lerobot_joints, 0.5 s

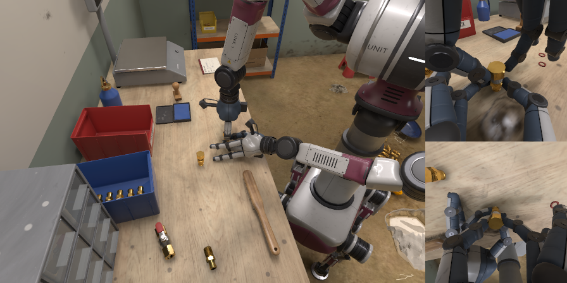R joints 133 10 -24 128 -118 12 -119, 346 -393 962, 0 0 -100, -84 -55 0, 22, tips 0 -22 144, 23 96 135, 0 18 146, -23 90 139. L joints 57 -14 75 71 22 10 -54, 349 -389 927, 6 -92 -38, -100 -4 -8, 14, tips 0 17 143, 23 -78 145, 0 -14 145, -23 -87 141. Torso joints 309. Camera 870 -47 1575, -54 -43 -73, -61 79 -1
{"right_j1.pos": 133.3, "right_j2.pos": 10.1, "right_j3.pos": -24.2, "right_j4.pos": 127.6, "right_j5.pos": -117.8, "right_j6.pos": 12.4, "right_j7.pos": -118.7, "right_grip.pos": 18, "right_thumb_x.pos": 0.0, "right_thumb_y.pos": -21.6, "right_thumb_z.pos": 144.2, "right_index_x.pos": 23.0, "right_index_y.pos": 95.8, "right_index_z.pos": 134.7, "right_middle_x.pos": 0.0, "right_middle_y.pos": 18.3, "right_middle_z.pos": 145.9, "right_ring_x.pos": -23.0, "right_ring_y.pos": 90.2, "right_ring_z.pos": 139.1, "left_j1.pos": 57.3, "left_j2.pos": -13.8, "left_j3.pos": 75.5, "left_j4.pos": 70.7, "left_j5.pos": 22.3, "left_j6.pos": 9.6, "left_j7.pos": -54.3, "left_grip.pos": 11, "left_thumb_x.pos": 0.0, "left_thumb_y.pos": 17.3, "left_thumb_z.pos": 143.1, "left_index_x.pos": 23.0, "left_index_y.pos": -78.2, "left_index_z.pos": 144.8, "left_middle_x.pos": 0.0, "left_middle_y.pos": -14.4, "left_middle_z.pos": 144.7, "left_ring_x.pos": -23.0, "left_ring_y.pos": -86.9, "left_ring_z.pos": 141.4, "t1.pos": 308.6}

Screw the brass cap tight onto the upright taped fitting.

{"right_j1.pos": 130.0, "right_j2.pos": 3.4, "right_j3.pos": -27.9, "right_j4.pos": 127.6, "right_j5.pos": -104.6, "right_j6.pos": 19.4, "right_j7.pos": -84.9, "right_grip.pos": 23, "right_thumb_x.pos": 0.0, "right_thumb_y.pos": -25.4, "right_thumb_z.pos": 144.3, "right_index_x.pos": 23.0, "right_index_y.pos": 97.3, "right_index_z.pos": 132.9, "right_middle_x.pos": 0.0, "right_middle_y.pos": 22.4, "right_middle_z.pos": 145.6, "right_ring_x.pos": -23.0, "right_ring_y.pos": 95.6, "right_ring_z.pos": 135.3, "left_j1.pos": 57.3, "left_j2.pos": -13.8, "left_j3.pos": 75.5, "left_j4.pos": 70.7, "left_j5.pos": 22.2, "left_j6.pos": 9.7, "left_j7.pos": -54.3, "left_grip.pos": 0, "left_thumb_x.pos": 0.0, "left_thumb_y.pos": -9.6, "left_thumb_z.pos": 129.1, "left_index_x.pos": 23.0, "left_index_y.pos": -77.8, "left_index_z.pos": 144.9, "left_middle_x.pos": 0.0, "left_middle_y.pos": 25.0, "left_middle_z.pos": 119.5, "left_ring_x.pos": -23.0, "left_ring_y.pos": -88.8, "left_ring_z.pos": 140.1, "t1.pos": 308.3}
